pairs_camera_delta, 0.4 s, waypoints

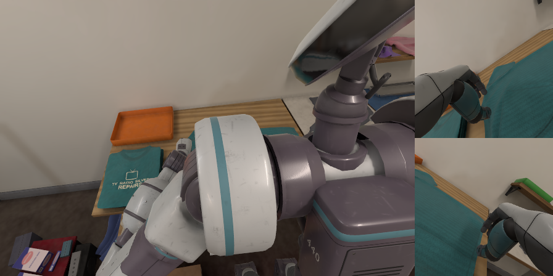R 491 52 1034, 3 42 91, -11 -90 42, 36, tips 21 30 153, 30 86 154, 6 86 154. L -91 87 1014, 3 44 90, 10 89 -44, 36, tips 21 -30 153, 30 -86 155, 6 -86 154. Base. Camera 1660, -6 -71 -71

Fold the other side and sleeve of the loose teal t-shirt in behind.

R: position x=-11 y=-106 z=+67 rotation rx=-12.8 ry=+1.5 rz=-0.4 grip=+1 thumb thumb_x=+0 thumb_y=+0 thumb_z=+0 index index_x=+0 index_y=+0 index_z=+0 middle middle_x=+0 middle_y=+0 middle_z=+0 | L: position x=+26 y=-121 z=+87 rotation rx=-11.7 ry=+1.5 rz=-0.2 grip=-1 thumb thumb_x=+0 thumb_y=+0 thumb_z=+0 | base forward=+0 left=+0 turn_left=+0.0
